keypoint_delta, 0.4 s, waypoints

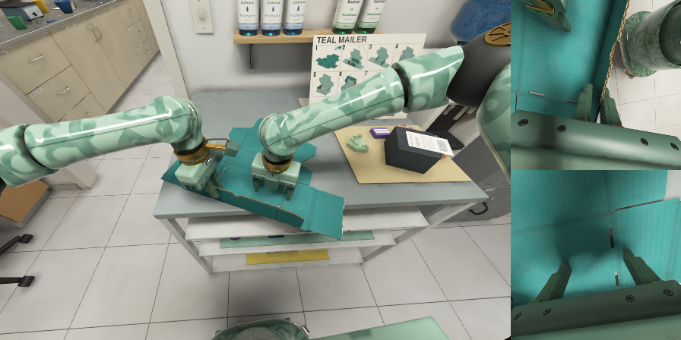R 50 440 290, 0 100 1, 95 0 -31, 83. L -102 399 267, 20 98 -8, -33 -1 -94, 13. Base. Head -8 50. Camera 455, 0 76 64, 100 0 0

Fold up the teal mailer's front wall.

R501510499496501497506499498 L501502501500501505497501496 E500500
